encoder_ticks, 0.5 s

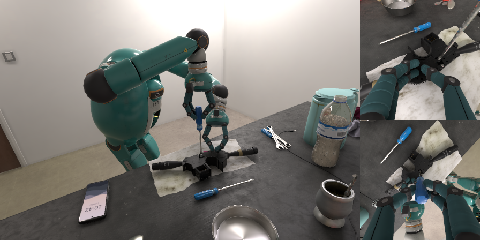R joints 82 84 -44 103 100 -106 -133, 448 -349 209, 0 -1 -100, -100 10 0, 9, tips 0 -14 144, 12 14 146, -12 11 146. L joints 94 0 -65 48 -85 48 -125, 494 -313 58, 1 -72 -69, -100 -1 -1, 2, tips 0 10 145, 12 -9 146, -12 -9 147. Torso joints 456. Camera 582 -973 493, -28 86 -42, 96 28 -8
2980,3003,1545,3218,3188,838,532,9,0,-14,144,12,14,146,-12,11,146,3122,2052,1307,2595,1080,2590,631,2,0,10,145,12,-9,146,-12,-9,147,456

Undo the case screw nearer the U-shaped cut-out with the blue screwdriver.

3004,3018,1508,3219,3200,861,1205,0,0,8,133,12,-7,136,-12,-5,139,3120,2047,1306,2585,1082,2592,626,4,0,10,145,12,-9,146,-12,-13,148,456
